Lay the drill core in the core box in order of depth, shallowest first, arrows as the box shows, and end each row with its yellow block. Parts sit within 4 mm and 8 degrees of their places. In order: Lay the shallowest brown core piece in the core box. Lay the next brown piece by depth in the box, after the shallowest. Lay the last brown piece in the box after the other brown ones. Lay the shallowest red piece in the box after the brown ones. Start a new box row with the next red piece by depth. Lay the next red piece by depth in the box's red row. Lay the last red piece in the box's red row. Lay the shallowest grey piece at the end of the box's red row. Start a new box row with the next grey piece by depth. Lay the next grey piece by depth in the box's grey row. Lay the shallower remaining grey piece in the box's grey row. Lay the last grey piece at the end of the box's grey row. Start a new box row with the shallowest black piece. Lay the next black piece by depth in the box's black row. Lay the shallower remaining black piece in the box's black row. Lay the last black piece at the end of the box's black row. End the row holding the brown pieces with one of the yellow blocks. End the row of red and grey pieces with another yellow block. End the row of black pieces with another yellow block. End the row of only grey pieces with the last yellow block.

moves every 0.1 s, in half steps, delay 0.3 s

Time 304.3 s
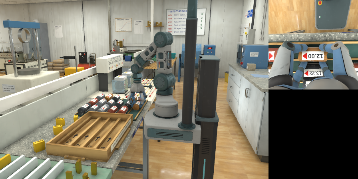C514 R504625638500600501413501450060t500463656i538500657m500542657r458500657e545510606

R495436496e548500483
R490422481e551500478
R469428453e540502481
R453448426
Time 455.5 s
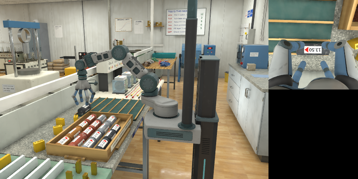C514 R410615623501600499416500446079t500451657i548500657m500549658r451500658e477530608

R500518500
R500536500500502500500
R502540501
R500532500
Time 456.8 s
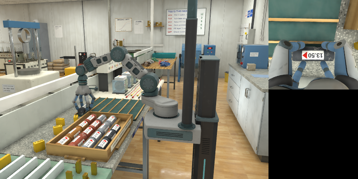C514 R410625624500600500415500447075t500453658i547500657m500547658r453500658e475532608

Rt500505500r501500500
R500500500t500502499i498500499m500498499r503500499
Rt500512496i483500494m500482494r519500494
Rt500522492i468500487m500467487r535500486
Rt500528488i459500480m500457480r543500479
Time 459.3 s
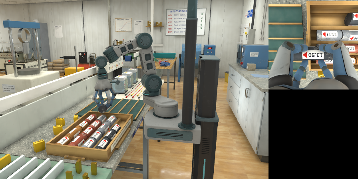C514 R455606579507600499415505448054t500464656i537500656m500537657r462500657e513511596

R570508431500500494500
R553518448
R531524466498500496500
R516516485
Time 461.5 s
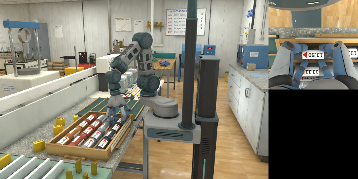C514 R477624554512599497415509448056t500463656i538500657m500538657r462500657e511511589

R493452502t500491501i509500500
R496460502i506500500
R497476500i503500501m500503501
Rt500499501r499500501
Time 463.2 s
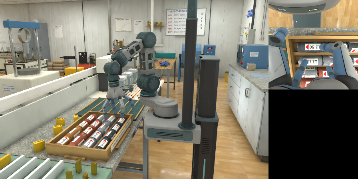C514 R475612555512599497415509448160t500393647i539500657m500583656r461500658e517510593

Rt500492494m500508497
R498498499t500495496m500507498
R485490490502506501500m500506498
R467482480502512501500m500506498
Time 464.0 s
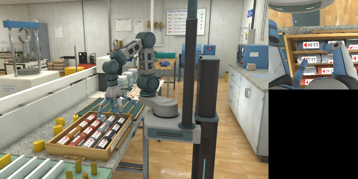C514 R473611553511599497413508451160t500374636i539500657m500607647r461500658e515510592

R411500438502538504500m500505497e429522447
R410500436502538504500m500505497
R410502436502538504500
R410502436500538506500m500505497
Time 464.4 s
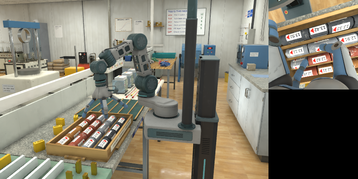C514 R457609543510600498405508471160t500374636i539500657m500614644r461500658e501513581

R410500436500538506500m500505497
R410498436500538506500m500505497
R410500436500536506500m500504496
R410500436500536506500
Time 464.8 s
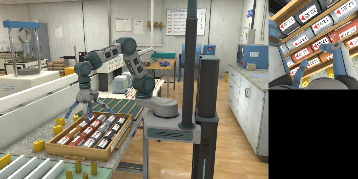C514 R435609528506600497400507503160t500374636i539500657m500620640r461500658e486518569

R410500436500538506500m500502498
R410500436500538506500m500502498
R410502436500538506500m500502498
R410504436499538504500m500502498
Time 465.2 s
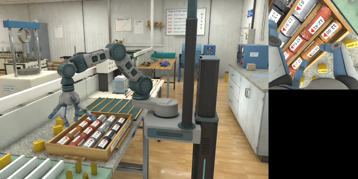C514 R416609514503600497405504531160t500374636i539500657m500626636r461500658e471526556

R416514439498534506500
R423526445499530507500
R447536463499522504500
R472540481499512504500
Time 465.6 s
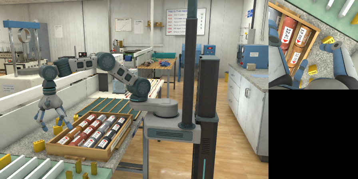C514 R396609501500600497417502556160t500374636i539500657m500628634r461500658e457538540

R487524494
R496508499499500502500
hold
hold
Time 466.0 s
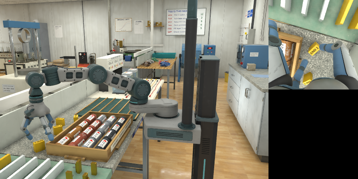C514 R385615493498600497427501569160t500374636i539500657m500628634r461500658e450551530

R499514502
R500530500
R500534500
R500526500
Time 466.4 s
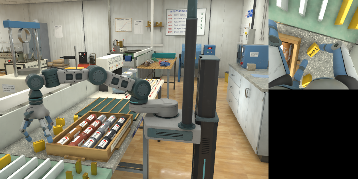C514 R384618492497600496428500569160t500374636i539500657m500628634r461500658e450552530

R499514502
hold
hold
R500500500
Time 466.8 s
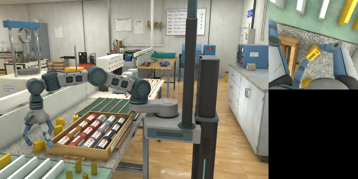C514 R384623492497600496428500569160t500374636i539500657m500628634r461500658e449553530

Ri492500501r509500500
Rr508500501
Ri492500501r508500501
Ri492500500r507500500
Ri494500499r506500499
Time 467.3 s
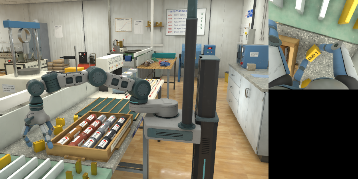C514 R384625492497600496428500569160t500374636i539500657m500628634r461500658e449553530

Ri490500498r510500498
Ri486500495r513500496
Ri484500494r514500495
Rr516500494
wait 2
R502486501e502498504
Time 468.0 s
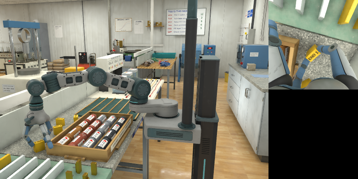C514 R384624492496600496428500569160t500374636i530500659m500628634r470500659e449553530

R502470501e505492504
R503446503499500504500e509478508
R506428508
R518422531500508500500
R530432557501518496500
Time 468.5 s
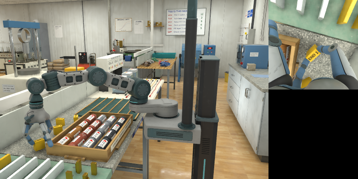C514 R384622493496600496428500569160t500374636i530500659m500628634r470500659e449553530

R542456580501526496500
R550478593501530498500
R553492598501532498500
R553496598501532498500
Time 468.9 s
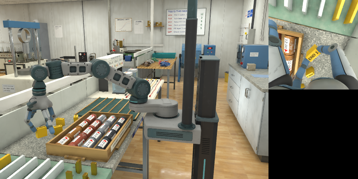C514 R387607499495600496432500574160t500374636i530500659m500628634r470500659e454542536

R552500597500532497500
R552500597500530497500
R552500597501530498500
R552500597501532498500
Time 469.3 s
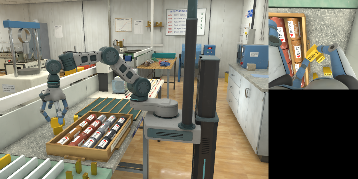C514 R398604519495600498451499587160t500374636i530500659m500628634r470500659e465528553

R552500597501532498500e555476568
R552500597498532499500
R553498598498530499500
R553498595501530498500
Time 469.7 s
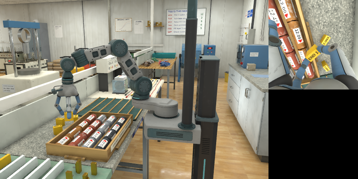C514 R408604537495600499470499595160t500374636i530500659m500628634r470500659e477519567

R550500595501532498500
R552502597501532498500
R549504594500530500500
R545510583500528500500
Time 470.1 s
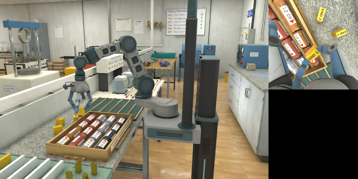C514 R421604560495600500496500600160t500374636i530500659m500628634r470500659e490515581

R533520563501520498500
R522526539501512498500
R508518518
R503506505500502500500
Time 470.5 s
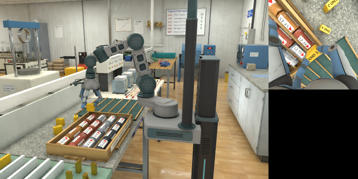C514 R432605580494600501519500598160t500374636i530500659m500628634r470500659e501512590

R500500500
hold
hold
hold
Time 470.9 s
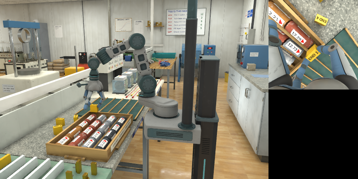C514 R435609585495600501524500597160t500374636i530500659m500628634r470500659e503512591

R501508498
R501516498499498502500
R501524498
R500528500
R500538500
R500544500
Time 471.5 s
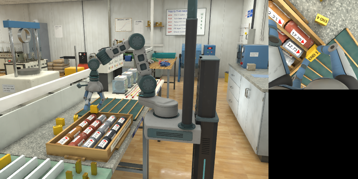C514 R435610585495600501524500597160t500374636i530500659m500628634r470500659e502512591

R500536500
R500526500
R500514500
R500504500
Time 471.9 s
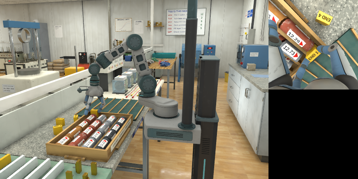C514 R435618585495600501523500597160t500374636i530500659m500628634r470500659e498513591

hold
hold
Ri506500500r492500500
Ri509500500r491500500
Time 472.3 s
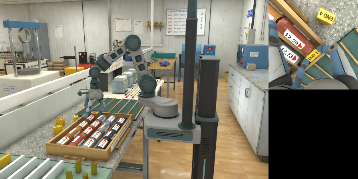C514 R435622585494600501523500597160t500374636i529500659m500628634r470500659e496514591

Rr492500499
Ri510500501r493500500
Ri512500502r499500500
Ri514500503r502500501
Ri513500503
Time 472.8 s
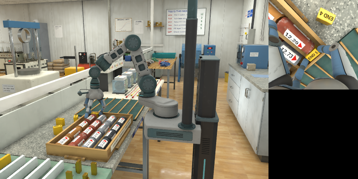C514 R435622585494600501523500597160t500374636i531500657m500628634r463500659e496514591

Ri511500503
Ri510500503
Ri508500503
Ri507500503
hold
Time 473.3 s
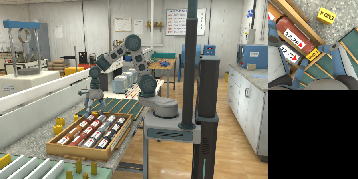C514 R435622585495600501523500597160t500374636i533500658m500628634r462500659e497514591

R497498500i509500503
R497486500i510500503
R494468500i511500503
R481448494498502499500i510500502
R462442486498502496500i504500500
R431458476500502494500i497500498r499500499
R405480466500504494500i495500498
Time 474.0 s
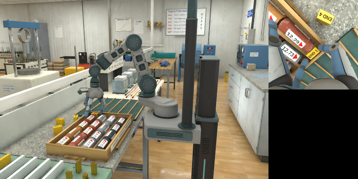C514 R435619585494600501523500597160t500374636i535500660m500628634r463500660e498513591

R393496462500504494500i494500498r499500499
R393500462500504494500i495500498r499500499e397548470
R395502463500504494500r499500499
R395504466500502494500
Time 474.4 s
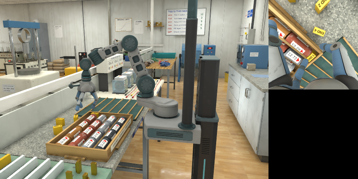C514 R421609580498600500526501597160t500374636i539500660m500628634r463500659e489515587

R396514464498502496500
R407526468498504496500
R437536478
R468540488
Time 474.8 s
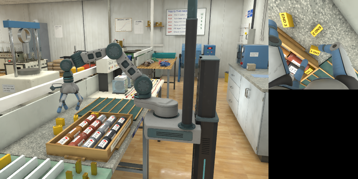C514 R399609573503600499528500596160t500374636i535500658m500628634r462500658e466527580

R487524497
hold
hold
hold
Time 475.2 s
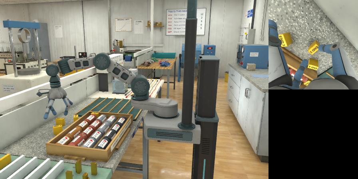C514 R385617568506600498530500595160t500374636i535500658m500628634r461500658e452540575

R502516501
R503532500
R501534498
R500526500502498501500
